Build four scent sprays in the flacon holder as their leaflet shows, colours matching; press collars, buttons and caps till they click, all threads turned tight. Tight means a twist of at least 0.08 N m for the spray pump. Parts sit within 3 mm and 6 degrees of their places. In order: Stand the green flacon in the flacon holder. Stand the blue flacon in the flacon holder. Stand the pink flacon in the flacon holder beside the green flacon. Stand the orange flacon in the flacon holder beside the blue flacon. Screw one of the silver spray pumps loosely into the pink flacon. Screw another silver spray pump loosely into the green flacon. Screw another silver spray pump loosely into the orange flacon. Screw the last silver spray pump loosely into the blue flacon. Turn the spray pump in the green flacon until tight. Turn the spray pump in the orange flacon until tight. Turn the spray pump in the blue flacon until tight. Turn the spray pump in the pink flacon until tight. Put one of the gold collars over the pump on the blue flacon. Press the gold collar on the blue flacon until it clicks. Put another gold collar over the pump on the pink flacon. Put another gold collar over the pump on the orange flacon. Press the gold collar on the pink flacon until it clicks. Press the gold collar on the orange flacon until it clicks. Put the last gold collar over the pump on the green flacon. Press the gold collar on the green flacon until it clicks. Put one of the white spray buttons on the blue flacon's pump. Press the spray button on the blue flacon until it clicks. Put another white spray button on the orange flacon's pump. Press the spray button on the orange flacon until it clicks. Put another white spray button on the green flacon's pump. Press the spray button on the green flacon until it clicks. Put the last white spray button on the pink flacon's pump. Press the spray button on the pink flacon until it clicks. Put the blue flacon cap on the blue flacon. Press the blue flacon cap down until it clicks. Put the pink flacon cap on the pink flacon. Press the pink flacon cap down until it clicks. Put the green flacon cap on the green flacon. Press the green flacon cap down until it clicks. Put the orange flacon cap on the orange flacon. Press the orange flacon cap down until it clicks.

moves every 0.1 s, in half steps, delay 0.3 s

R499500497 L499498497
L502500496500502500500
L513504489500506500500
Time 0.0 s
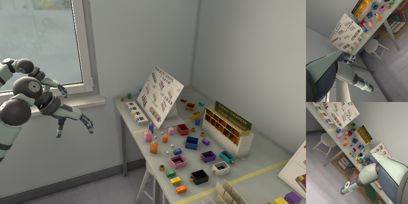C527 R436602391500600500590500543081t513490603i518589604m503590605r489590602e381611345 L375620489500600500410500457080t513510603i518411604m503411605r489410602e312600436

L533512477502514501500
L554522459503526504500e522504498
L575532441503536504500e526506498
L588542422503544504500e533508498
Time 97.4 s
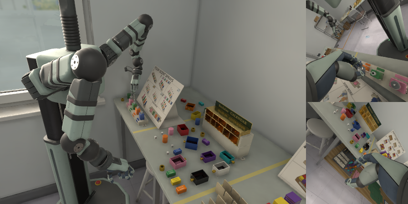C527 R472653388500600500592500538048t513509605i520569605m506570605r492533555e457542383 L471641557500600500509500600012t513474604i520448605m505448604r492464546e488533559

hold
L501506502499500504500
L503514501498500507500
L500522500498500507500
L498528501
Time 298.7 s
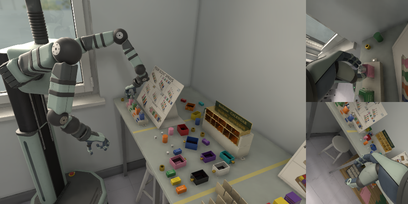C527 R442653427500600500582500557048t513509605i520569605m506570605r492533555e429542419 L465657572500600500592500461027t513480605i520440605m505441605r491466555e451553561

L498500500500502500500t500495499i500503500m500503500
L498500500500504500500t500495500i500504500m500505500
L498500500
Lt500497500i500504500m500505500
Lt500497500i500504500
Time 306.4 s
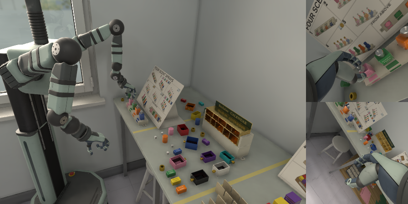C527 R442653427500600500582500557048t513509605i520569605m506570605r492533555e429542419 L464658573499600500421499438026t513480604i520441605m506441605r491466556e448541556

L498500500502398500500
L500500500500396500500
L498500500500394500500
L498500502500396500500
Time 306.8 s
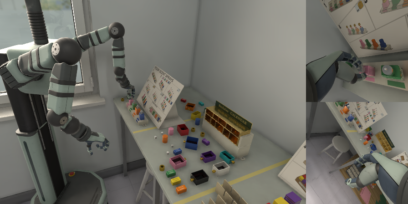C527 R442653427500600500582500557048t513509605i520569605m506570605r492533555e429542419 L465657572500600500477500403026t513480604i520441605m506441605r491466556e449544547

L498500500500396500500
L498498500500394500500
L496498500500404500500
L496500500500422500500
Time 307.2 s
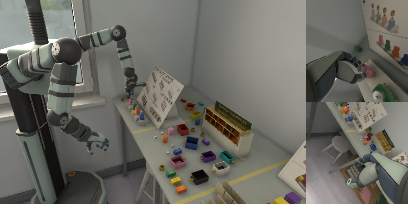C527 R442653427500600500582500557048t513509605i520569605m506570605r492533555e429542419 L465658572500600500551500414026t513480604i520441605m506441605r491466556e451549553

L496500500500446500500
hold
L498498498498494500500
L498498498
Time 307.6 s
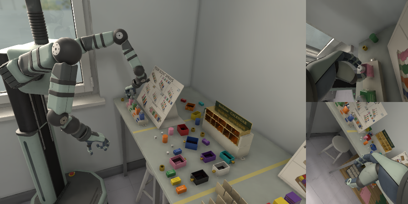C527 R442653427500600500582500557048t513509605i520569605m506570605r492533555e429542419 L465658572500600501590500456026t513480604i520441605m506441605r491466556e451554561

hold
hold
hold
L496498500500504500500t500497500i500504500m500503500
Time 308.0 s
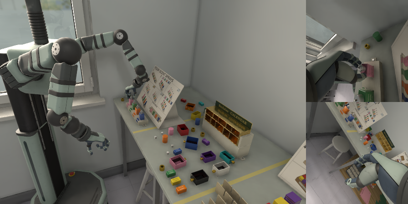C527 R442653427500600500582500557048t513509605i520569605m506570605r492533555e429542419 L465658572500600500591500459026t513480604i520441605m506441605r491466556e451554562

Lt500495500i500506500m500505500
L496498500500504500500i500506500
Lt500496500i500505500m500505500
L498500500t500496500
Lt500495499i499503499m500502499r500500499
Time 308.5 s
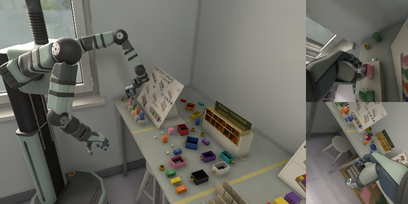C527 R442653427500600500582500557048t513509605i520569605m506570605r492533555e429542419 L465657572500600500590500457019t513477604i520445606m506445605r491466556e451554562

Lt501488496i498507497m499504498r500500498
L498498500500504500500t502482493i498510496m499506496r500500497
L498498500500524500500t502484494
L496498500500548500500t502487496i499511497m500505499r500500498
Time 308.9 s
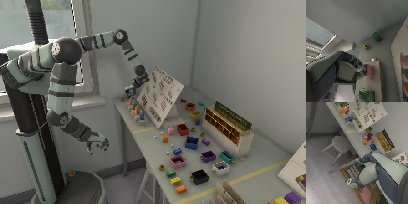C527 R442653427500600500582500557048t513509605i520569605m506570605r492533555e429542419 L465658572500600500590500456012t512473604i520448605m505449604r491466555e451554562

L496498500500572500500t502488496r500500498
L496498500500588500500i498511497m500504499r500500498
L498498500500594498500r500500498
L498498502500596498500
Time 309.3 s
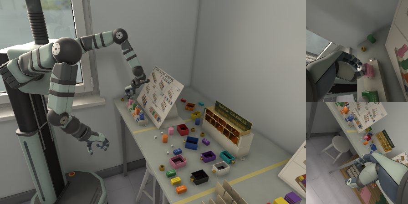C527 R442653427500600500582500557048t513509605i520569605m506570605r492533555e429542419 L464658572499600500572500430010t512472604i521448606m505450604r491466552e451551556

L498498502500596500500t502489497i498510497m500503499r500499498
L498498502500598500500r500499498
L496500502500598498500t501489497m500502499e495488494
L498498502500598498500t501490497i498509497r500499498
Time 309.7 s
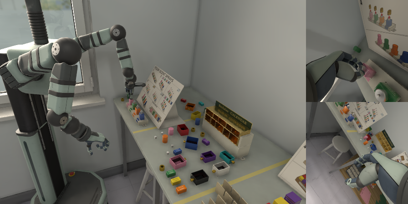C527 R442653427500600500582500557048t513509605i520569605m506570605r492533555e429542419 L464658572499600500510500401010t513473604i521448606m505451604r491466550e450545548

L498498502498596498500t501491497i498508497m500500499
L498498500498594500500t500492498r500499499
L498498500500582498500m500501500e493488553
L498500502500568498500t501487496i498510497m500503500
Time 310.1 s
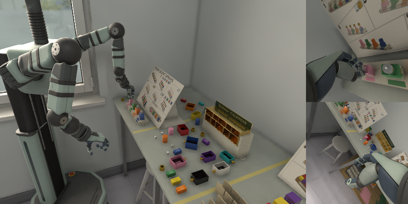C527 R442653427500600500582500557048t513509605i520569605m506570605r492533555e429542419 L464658573500600500443500418011t513473604i520448606m505451604r491465547e449543550

L498500502500562500500t502482493i498512496m500505498
L498498500500558500500t502481493m500506498
L498498500500558500500t502484494m500505498
L500498500500558500500t502486495i498511496m500504498
